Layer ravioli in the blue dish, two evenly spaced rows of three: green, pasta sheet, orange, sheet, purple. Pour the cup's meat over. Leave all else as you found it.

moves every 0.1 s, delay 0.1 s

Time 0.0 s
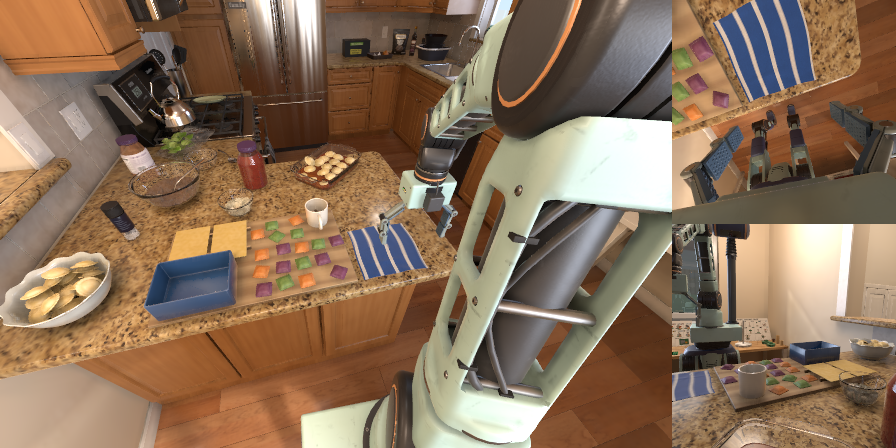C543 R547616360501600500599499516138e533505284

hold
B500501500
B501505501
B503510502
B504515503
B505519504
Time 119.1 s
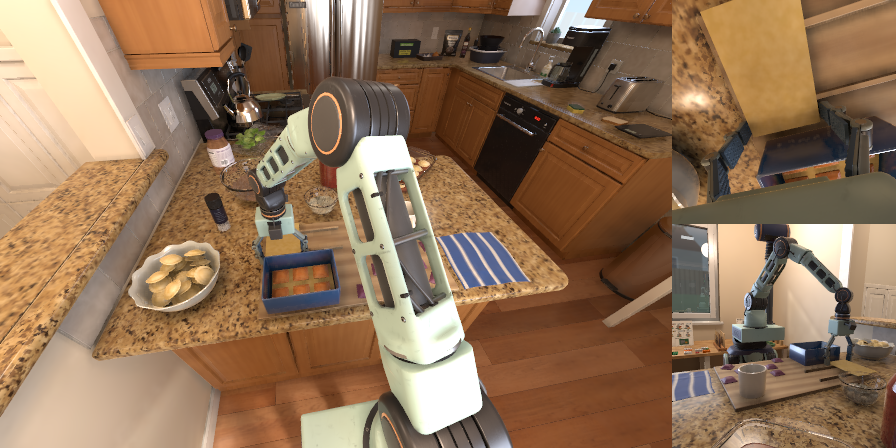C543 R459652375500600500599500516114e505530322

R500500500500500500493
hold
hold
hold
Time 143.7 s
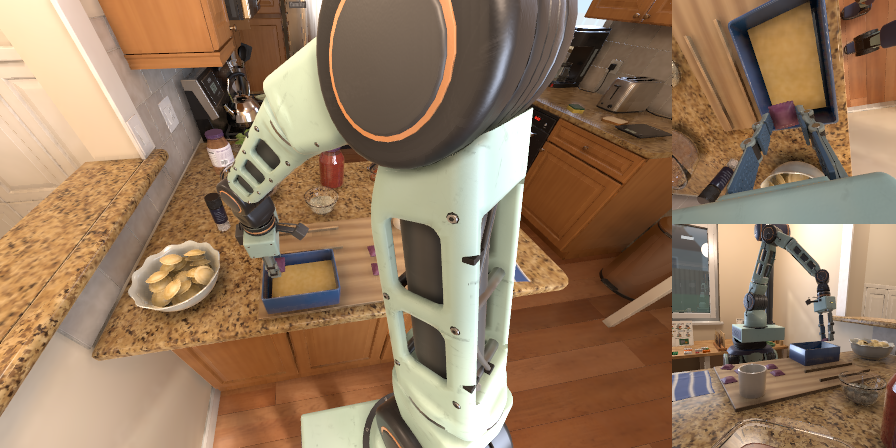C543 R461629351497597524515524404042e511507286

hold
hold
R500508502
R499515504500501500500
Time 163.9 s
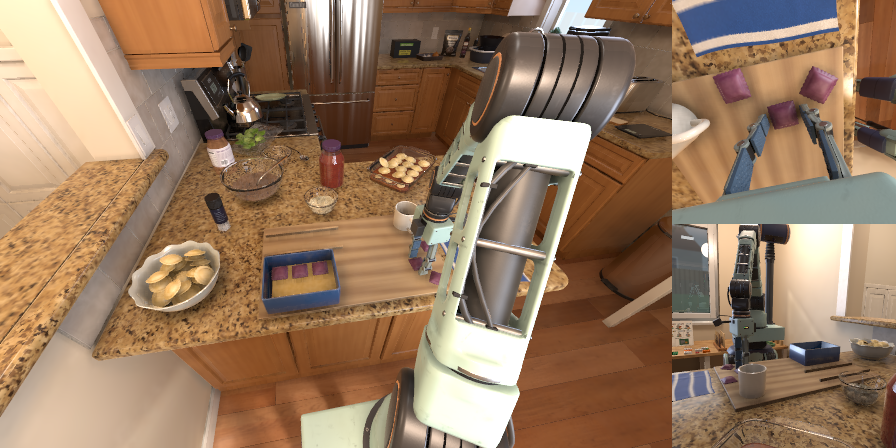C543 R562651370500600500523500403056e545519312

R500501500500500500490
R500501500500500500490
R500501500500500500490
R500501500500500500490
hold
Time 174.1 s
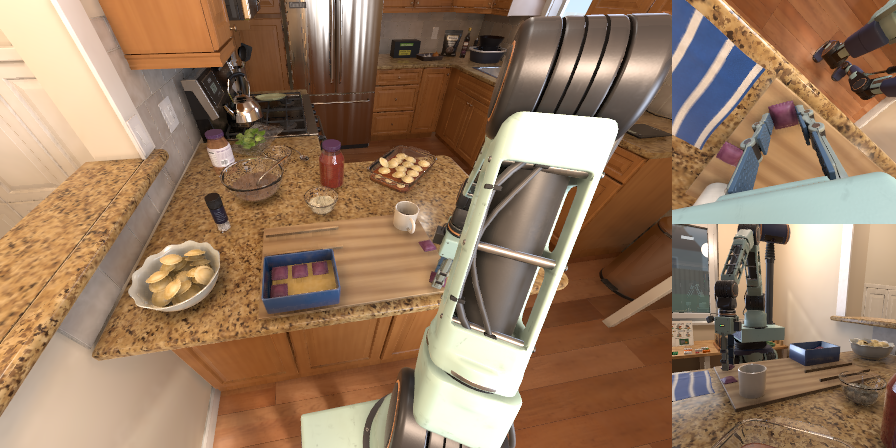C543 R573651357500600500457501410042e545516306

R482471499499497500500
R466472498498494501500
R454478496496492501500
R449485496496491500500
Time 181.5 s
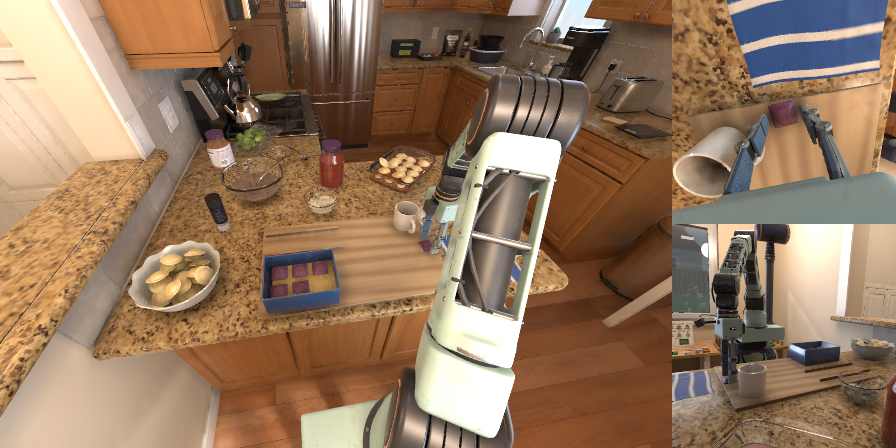C543 R575650389500600500525500403056e551529322

R500504501
R500502501
hold
R500501500500500500484
hold
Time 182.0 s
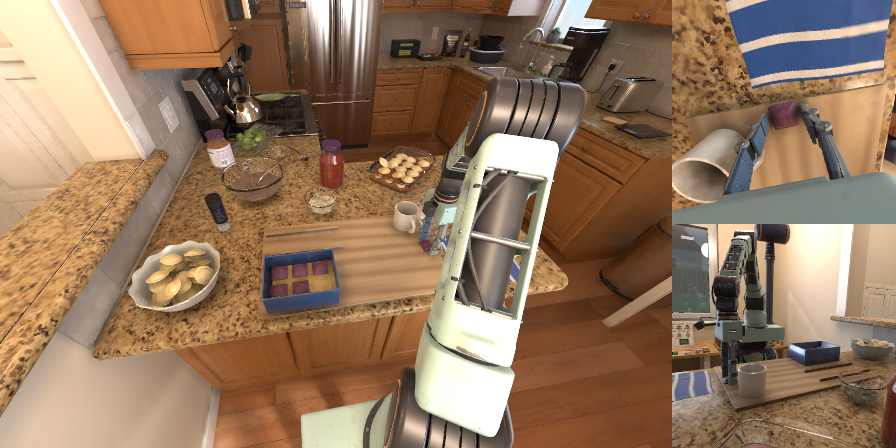C543 R575651389500600500525500403056e551530322

hold
R500501500
hold
hold
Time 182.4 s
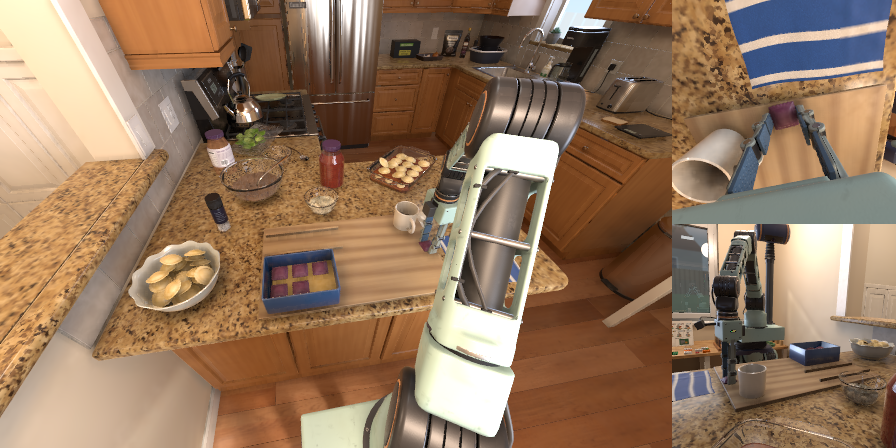C543 R575651389500600500525500403042e551530322

R500490500e503496494
R500476500
R500462501
R497454500
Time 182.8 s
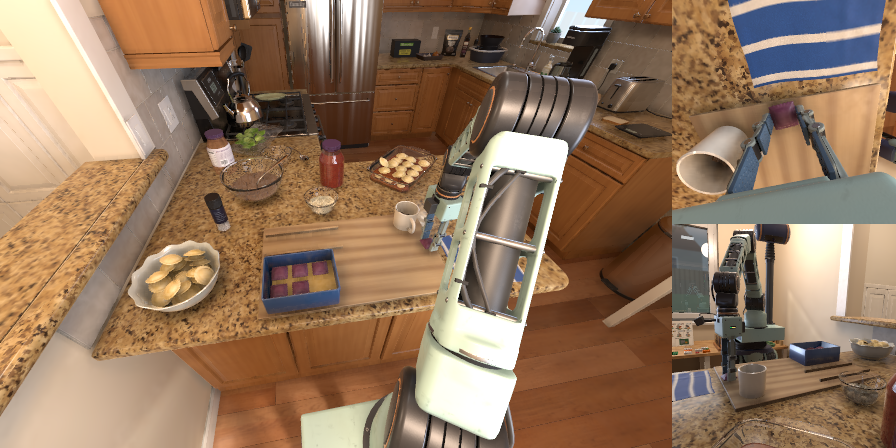C543 R575646389500600500525500403042e551528320

R487456495499501500500
R476462489498501500500
R462477484496501500500
R455492480496501500500
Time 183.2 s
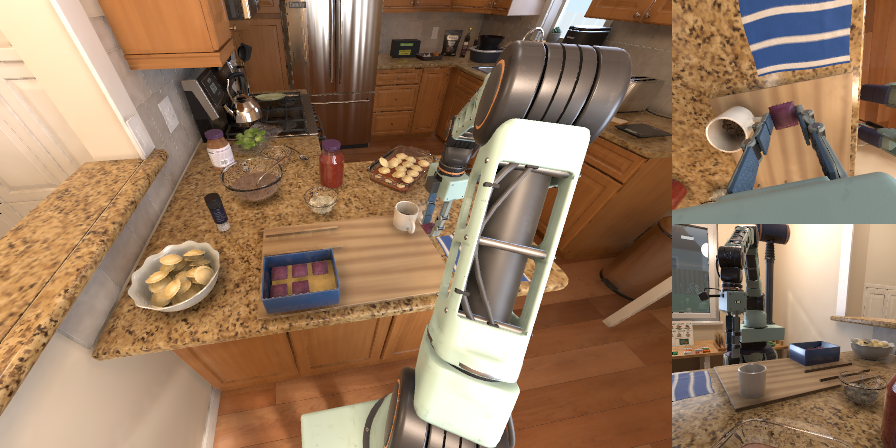C543 R569628387501600499524499403042e546520312

R451498479495501499500
R452498478495501499500
R452498479496502499500
R451498478496502500500
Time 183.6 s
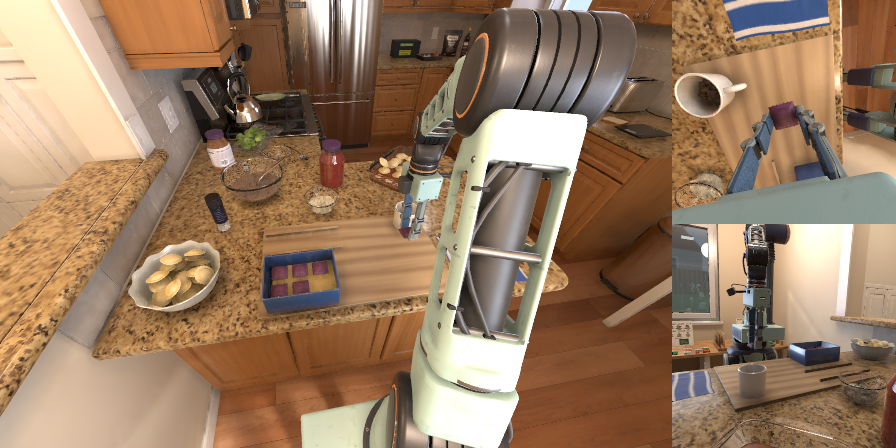C543 R549625378502600493522493403042e537515306

R451498478495501500500
R451498479495501500500
R451498478495501500500
R452497478496501499500
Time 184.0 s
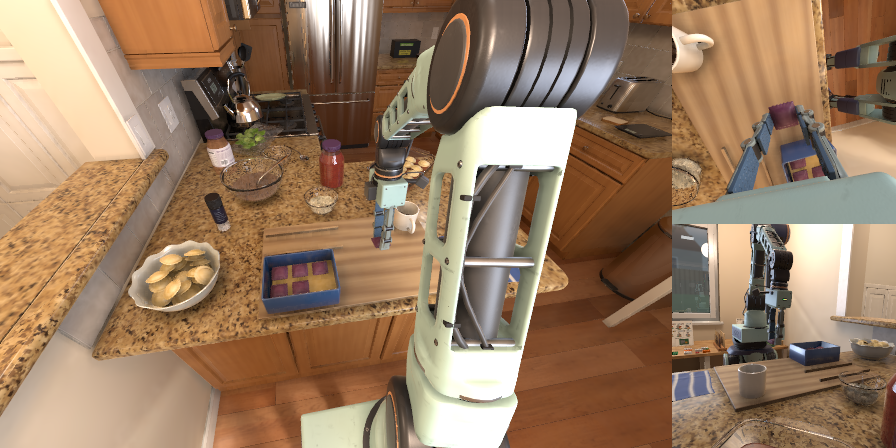C543 R528625368503599487520487403042e529512302

R451498478496502499500e489498496
R452498479496502500500
R454498479495501500500
R457499480496501500500
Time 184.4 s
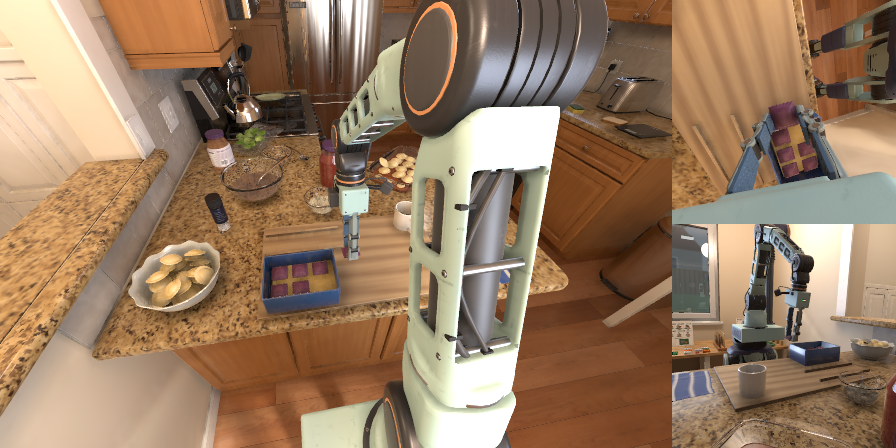C543 R507624359504598482517481403042e523511299

R464505483497501500500
R474510485497501500500
R486512491
R495511495
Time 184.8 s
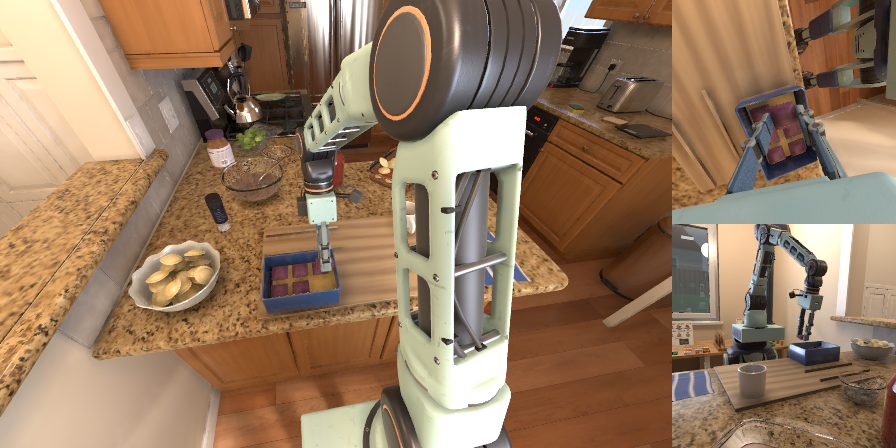C543 R491625351505597477516476404042e518512300

R499506498
R500502499
hold
hold
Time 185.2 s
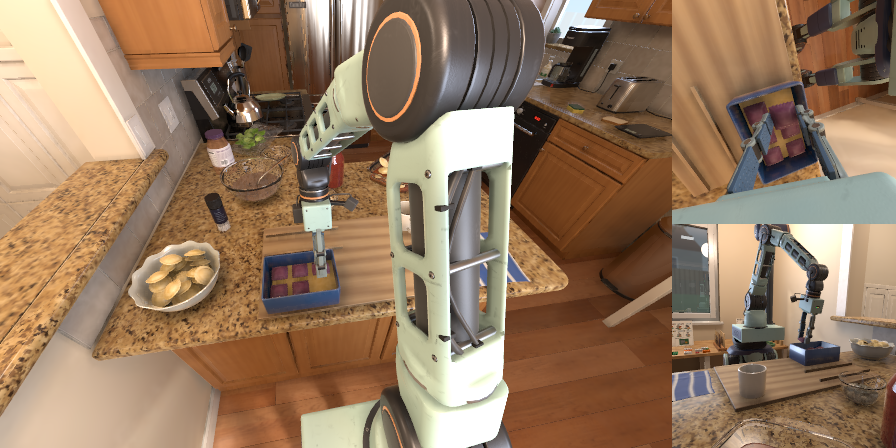C543 R490629350504597476516476404042e518512301

hold
R501507498
R501515495
R500518495
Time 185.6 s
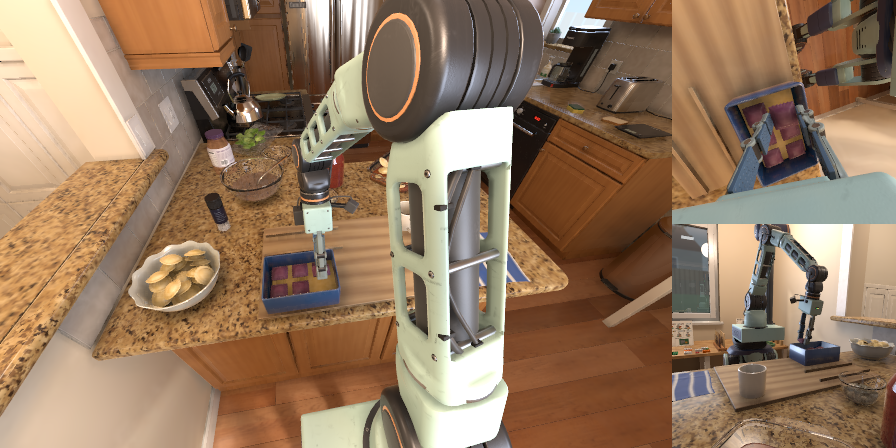C543 R490631349504597476516476404042e518512301

R500516495
R501513496
R501511497
R500509498
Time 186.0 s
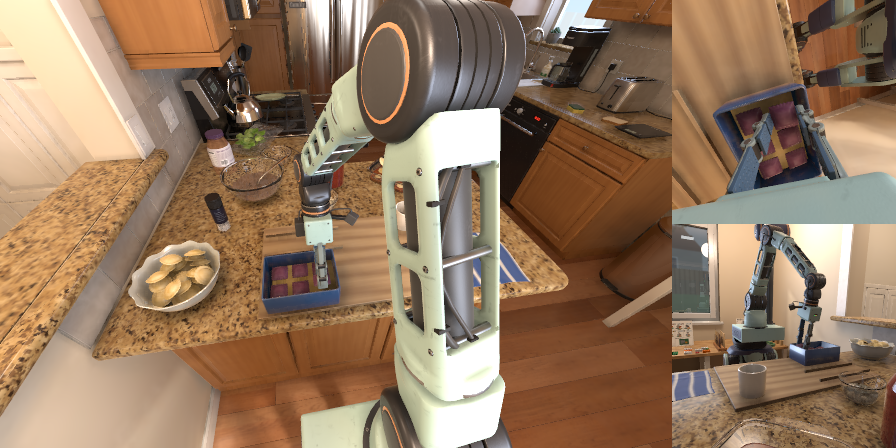C543 R490637347504597476516476404042e517514304

R500506499500500500505
hold
hold
R500500500
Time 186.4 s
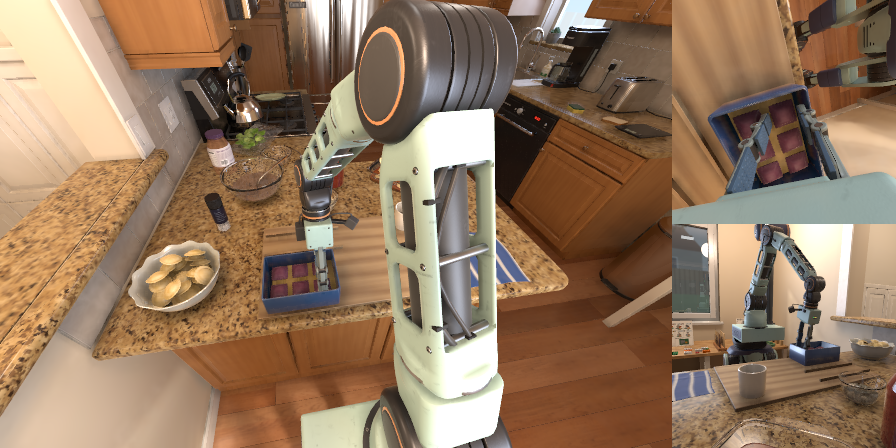C543 R490639347504597476516476404047e516514305

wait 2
R499488503
R500476507500501500500
R506467512501504501500
R514465517503507503500
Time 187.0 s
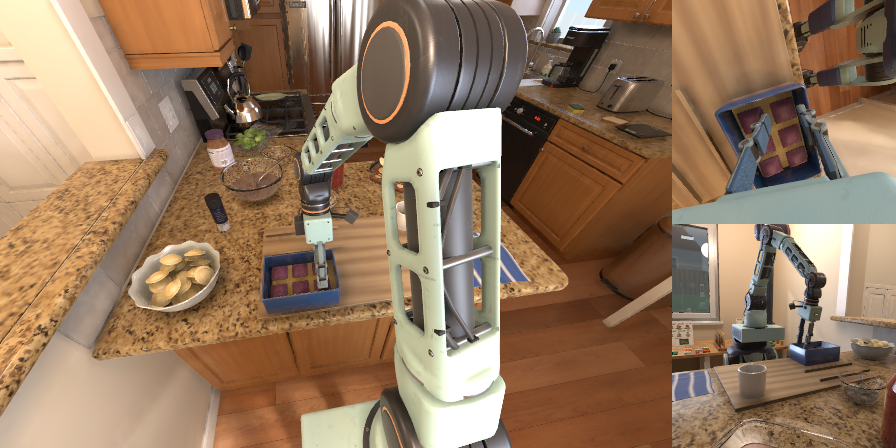C543 R490634348504597476515476404047e517513303

R524477520504511505500
R532494519505515506500
R535504519506516507500
R536504519507516507540
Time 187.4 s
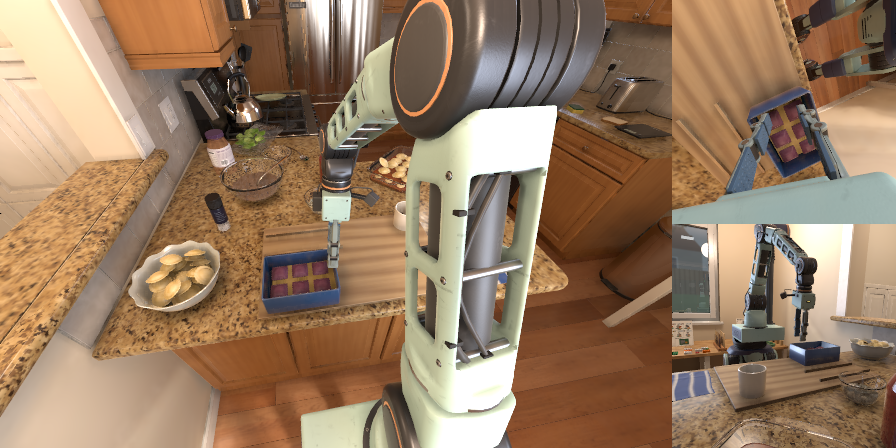C543 R500625356494598482501482402047e523510297

R535503519508516508540
R532503517508515509540
R531504517508514509540
R531503516508513509540
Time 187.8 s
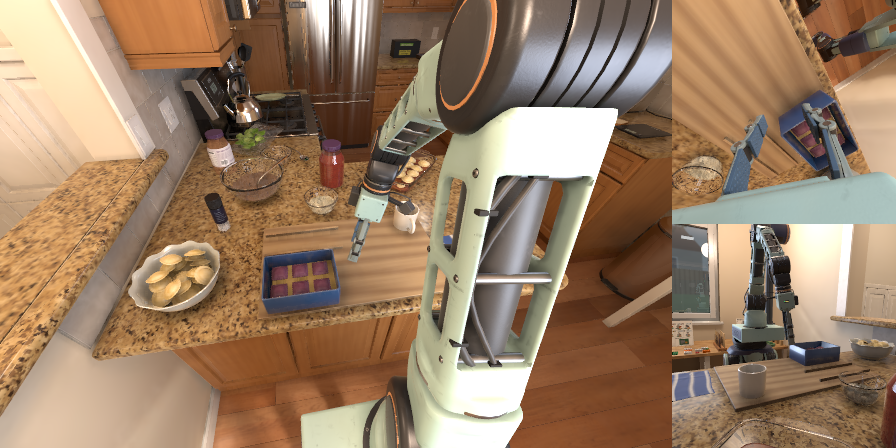C543 R514626364479598496479492403070e530509295

R530503516508513510529
R531503516509514511500
R531503517509513511500
R530502516508513510500
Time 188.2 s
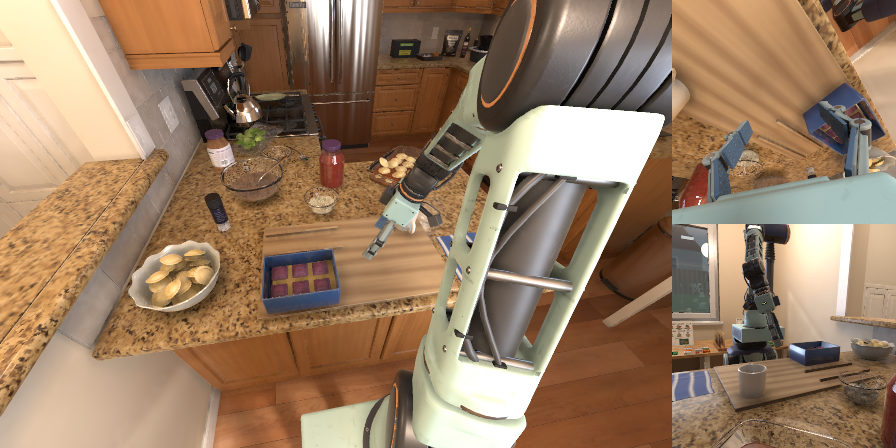C543 R528628371465593514461499408112e537509295

R530503516508513511500
R530503516508513511500e528508505
R531503517509513511500e529509504
R531502516509513511500
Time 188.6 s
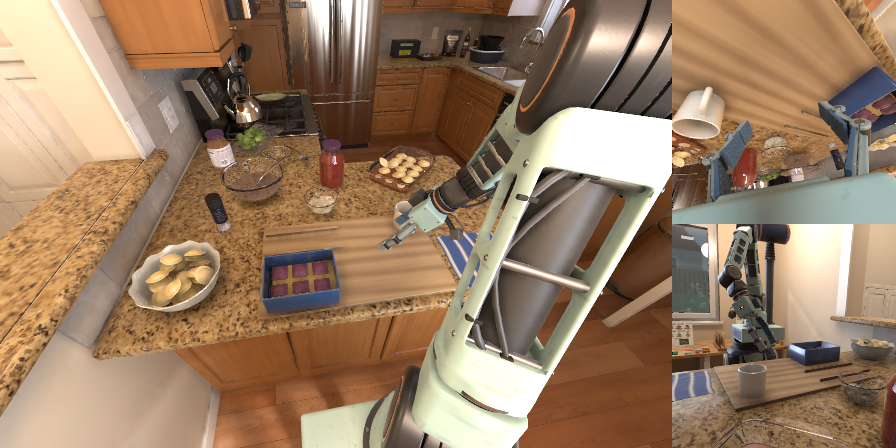C543 R541629378455583532444501417112e547512297

R531502516509512511500
R532503517510512510500
R532503517511512510500
R532503517511512510500
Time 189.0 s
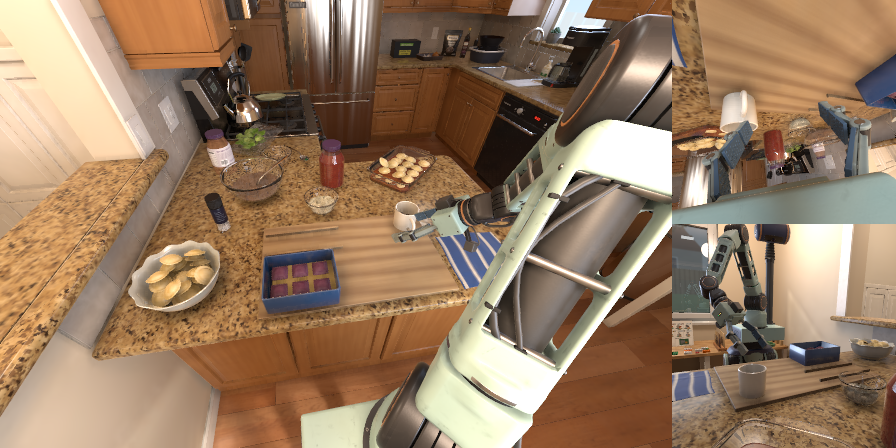C543 R554630385450569551429501429112e559517299

R531503517511512509500
R528504516511512508500
R520507515509510507500
R511510515508508506500
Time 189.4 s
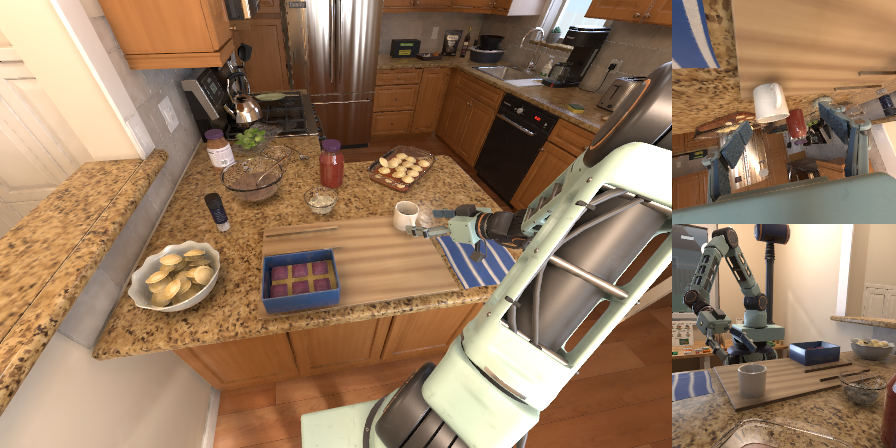C543 R567631392452553570418501443112e572525301

R503511513506506504500
R499509509503504502500
R498505504
hold
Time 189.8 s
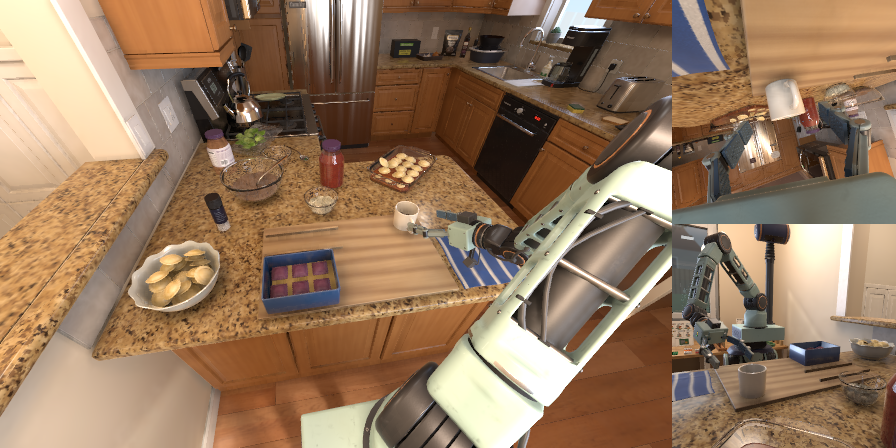C543 R570636398455543578413500450112e579531304

hold
hold
R493505508
R487510517
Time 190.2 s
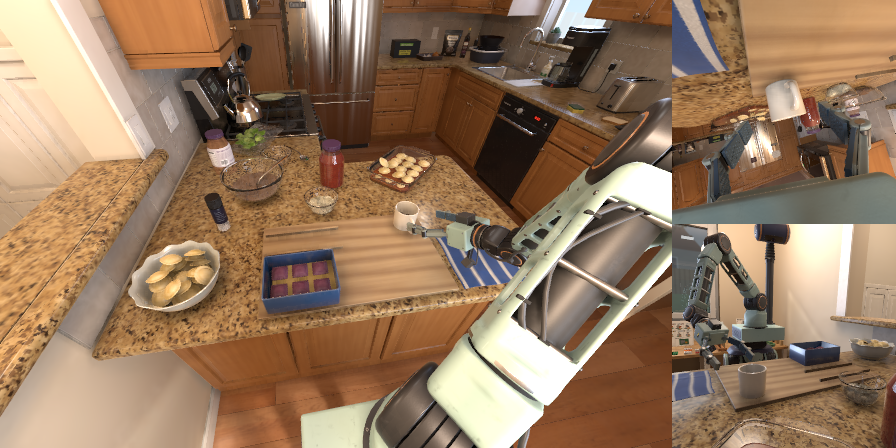C543 R570636398455543579413500451112e579532304

R484513522
R486512521
R487510519
R489509517
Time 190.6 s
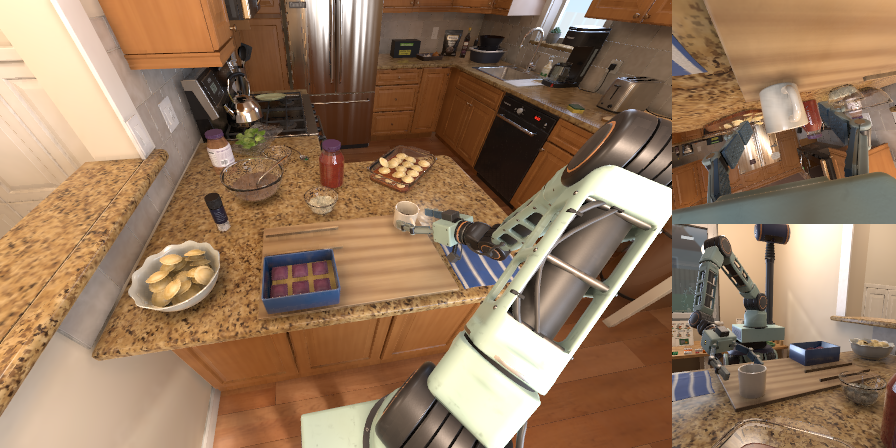C543 R563641407455543578413500450112e579536310

R492508514
R493506511
R495504508
R496503505
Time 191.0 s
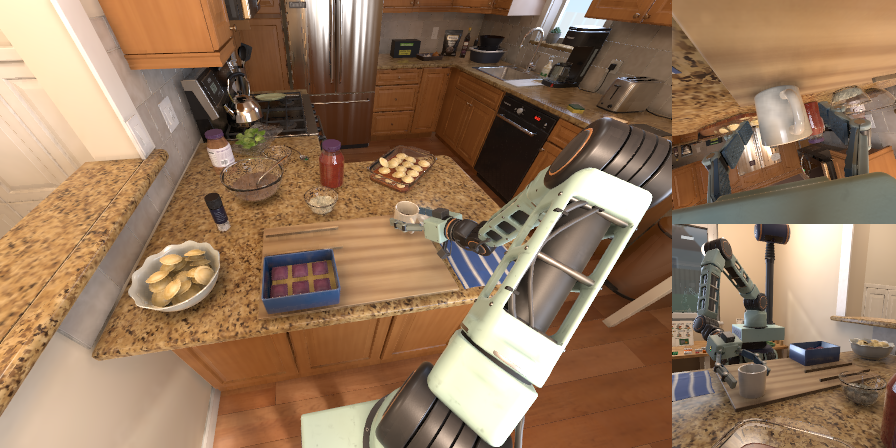C543 R560644413455543578413500450112e579540314

R498502503
R500500501
hold
R500499500500500500460
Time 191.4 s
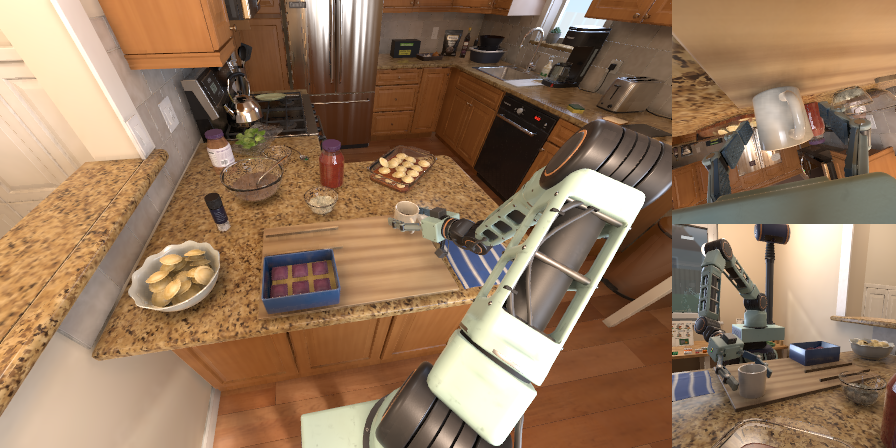C543 R559645414455543579413500450112e578541316

R500500500500500500460
R500500500500500500460
R500500500500500500460
hold
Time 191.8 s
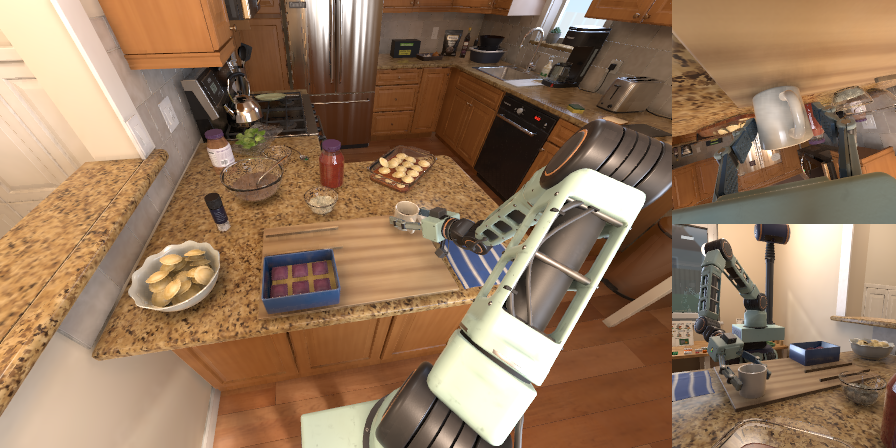C543 R559645414455543579413500451087e578541315

hold
hold
hold
hold
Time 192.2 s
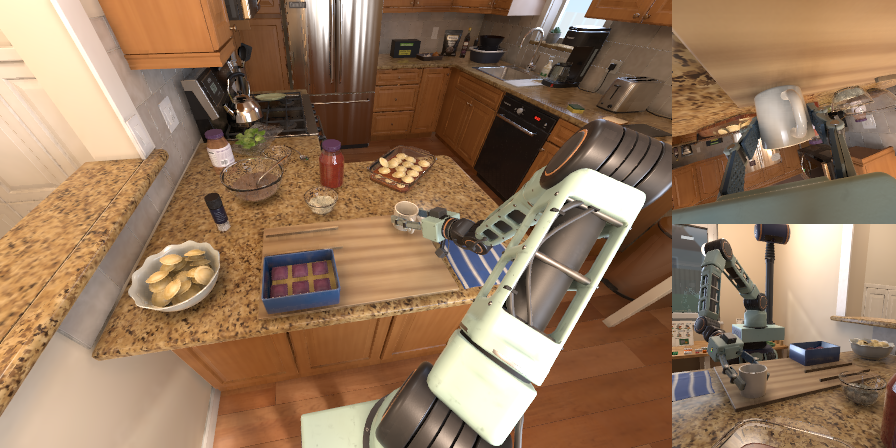C543 R559645414455543579413500451076e578541315

hold
R500495500501499499500
R500488500502497499500
R500477500502494498500
R499471499503492497500
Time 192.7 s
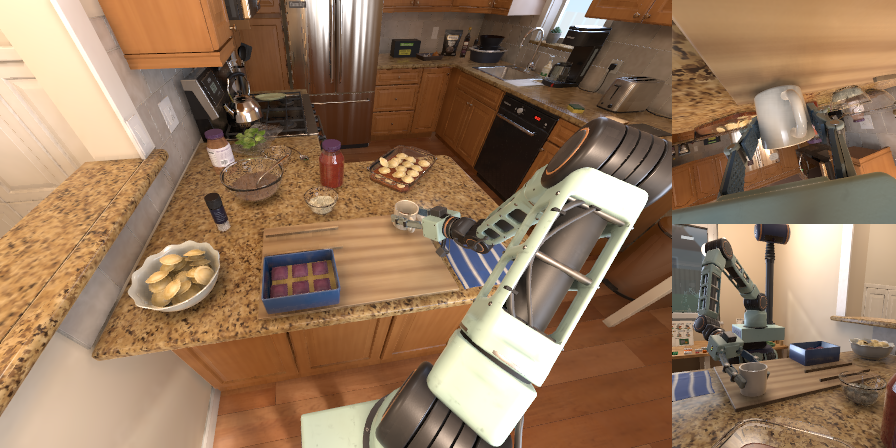C543 R559643414454542578414501449076e578540315

R494467496504489496500
R489469492504487495500
R482475487505485494500
R475483483506484494500
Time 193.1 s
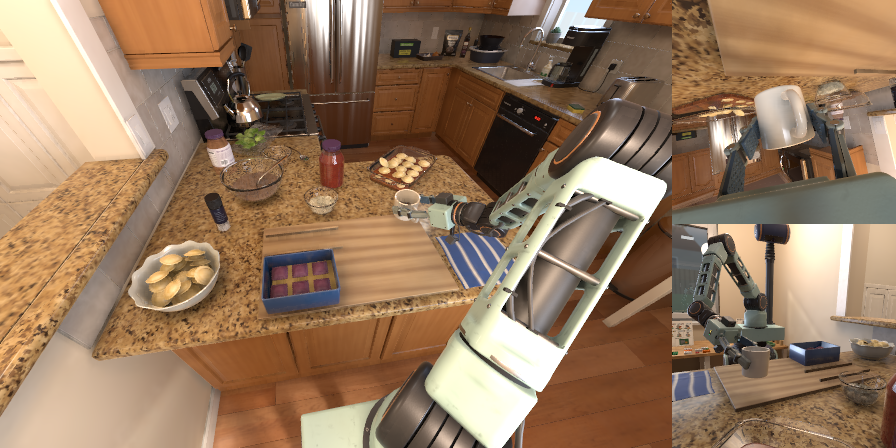C543 R557630412445542572424509436076e574533311

R472489481506483494500
R471491479506483494500
R470492479505483494500
R469493478505483493500
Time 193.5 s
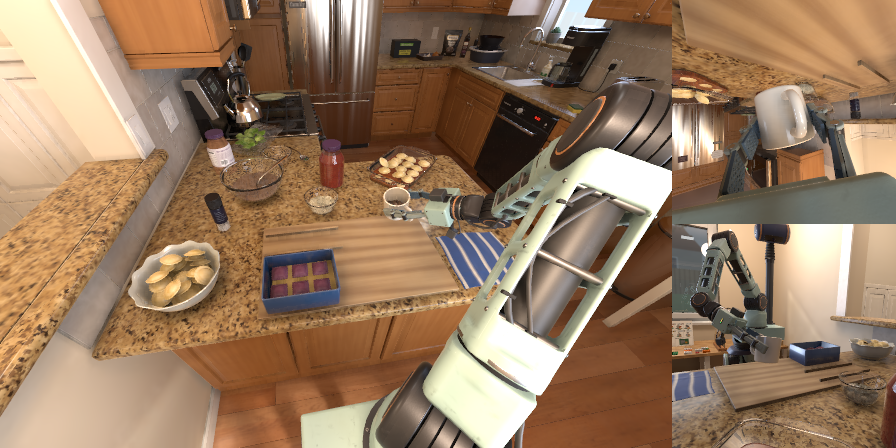C543 R545624404433542561443522421076e571529309

R470493479505483493500
R471493479505483494500
R471493479506483494500
R471494479506483494500
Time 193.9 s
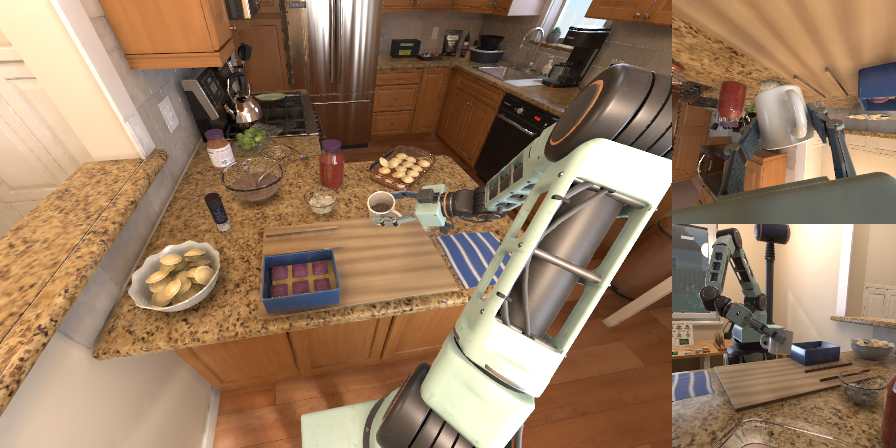C543 R532622395424546545467533411076e566525308

R470493479505483494500
R471493479505483493500
R470494478505483493500
R470494478505483494500
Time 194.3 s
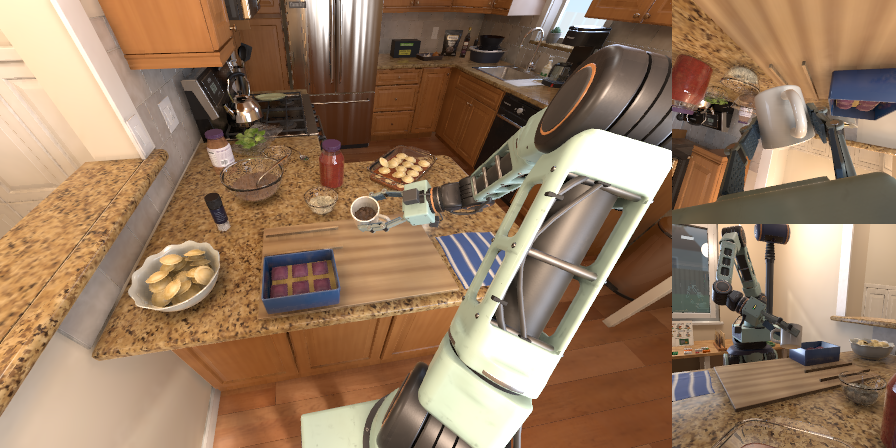C543 R520619386419551529494542410076e560521306

R471495479505483494500
R472497479506483494500
R473498480506483494500
R474499481505483493500
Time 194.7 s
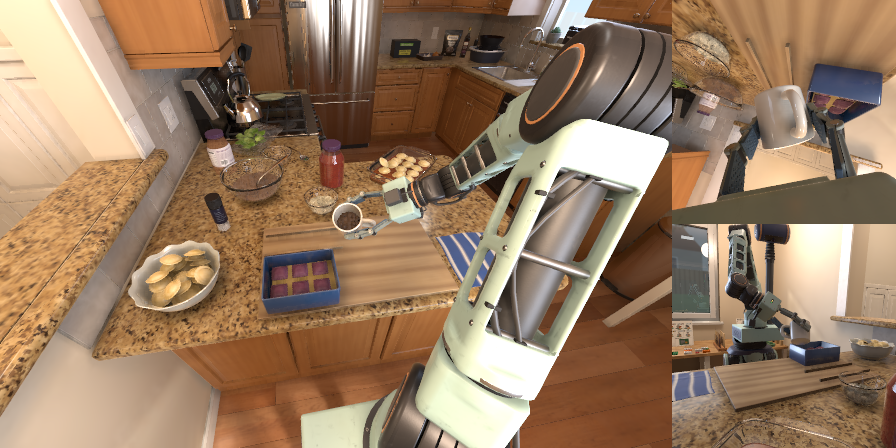C543 R507618376419557513521549415076e554518305

R475500482505483493500
R475501482505483494500
R478501483505485494500
R480500485505486495500
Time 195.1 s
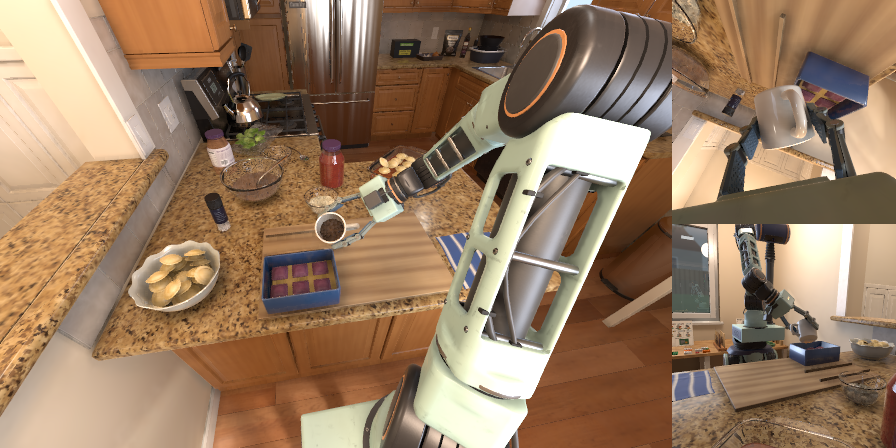C543 R496618368424565497546551428076e548516304

R484500488504489496500
R490500492502493497500
R495499495
R499499499500499500500
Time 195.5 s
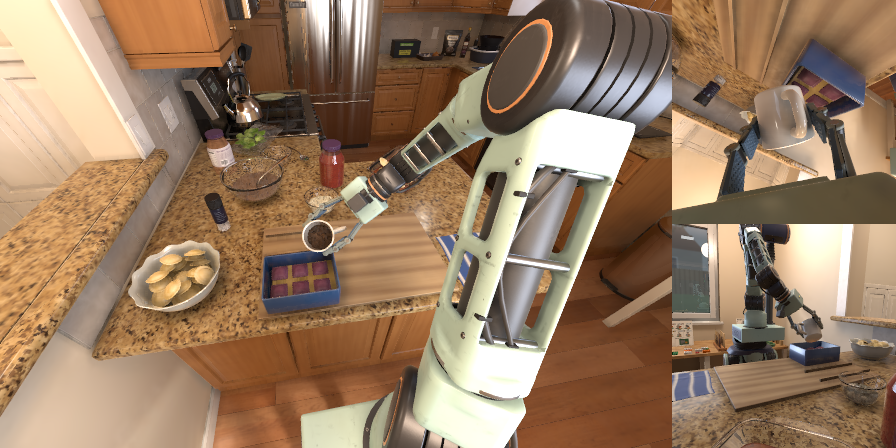C543 R489618363430570489561551440076e543514303

hold
hold
hold
hold
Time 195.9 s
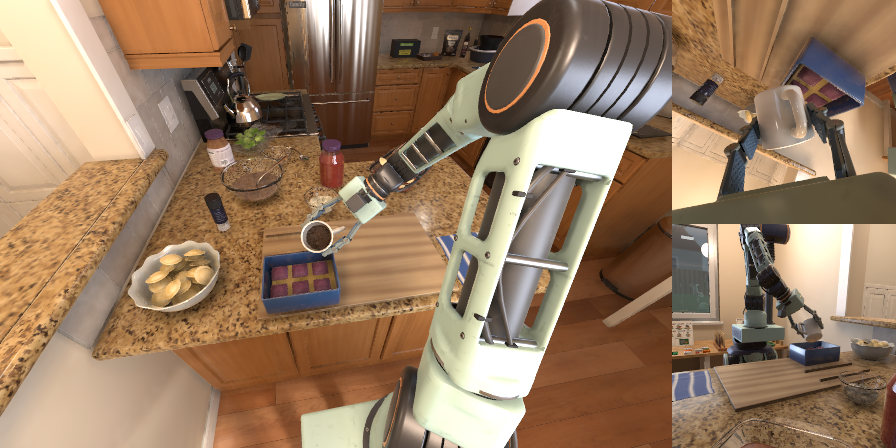C543 R488618363430570488562551440076e543514304

hold
hold
hold
hold
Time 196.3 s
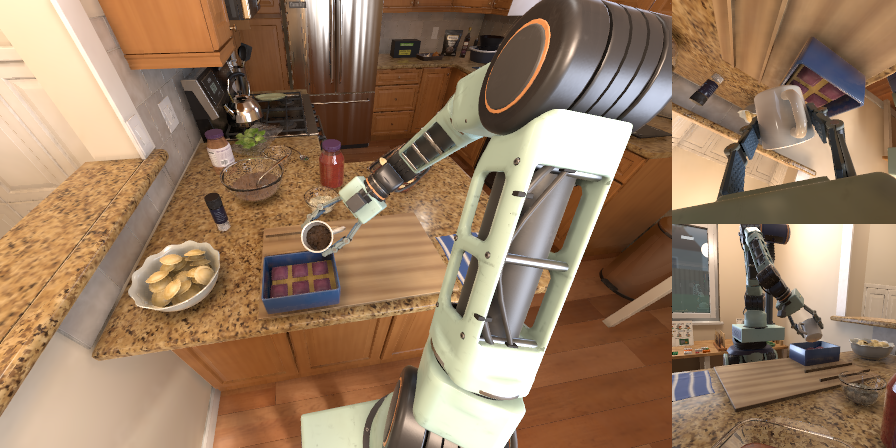C543 R488618363430570488562551440076e543514304

hold
R498500499506495500500
R496501499512489500500
R496501499514486501500
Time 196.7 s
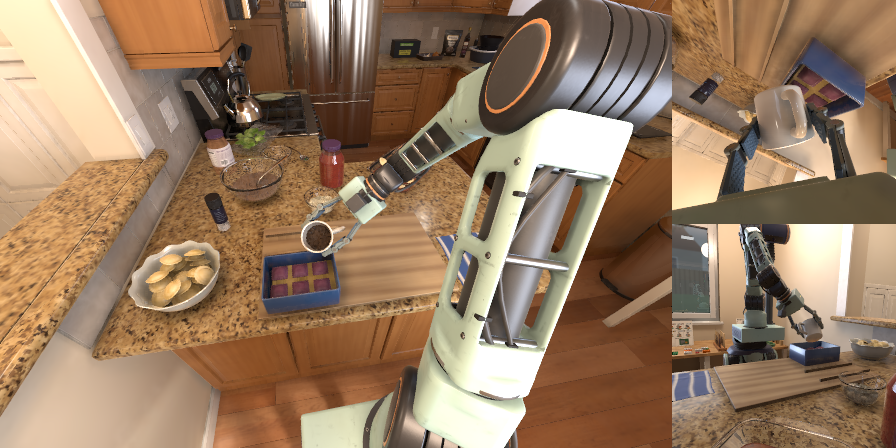C543 R488619362430571488563553444076e543514303

R497501500514486502500
R497502500513487502500e507502501
R497502499513487502500
R497502499513486503500
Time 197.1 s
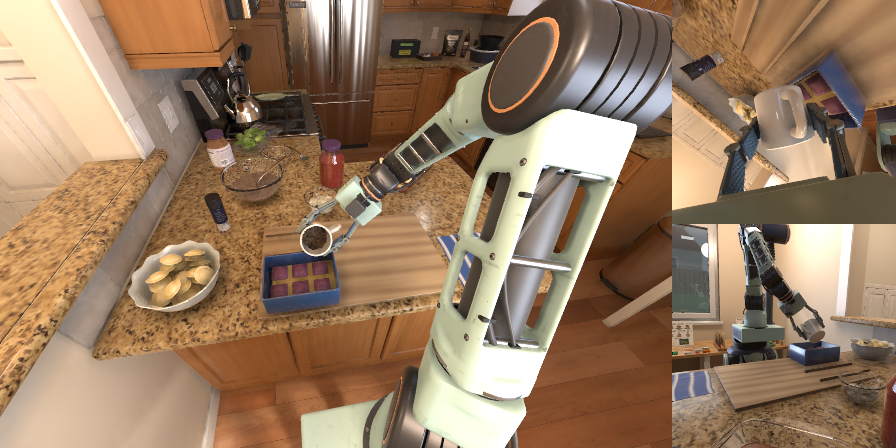C543 R486620362431572488571563470076e544514303

R497503499513487505500
R497504500513487506500
R497504499513488506500
R496503499513488506500
